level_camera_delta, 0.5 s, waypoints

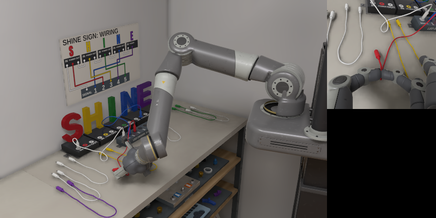R -151 776 1193, -42 70 57, 73 -12 68, 0, tips 0 -11 159, 30 95 176, 0 7 160, -30 95 176. Base. Camera 804, 0 40 92, 100 1 0

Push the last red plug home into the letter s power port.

R523512483500502500501t500508495i500500500m500488493r500500500 B500500499
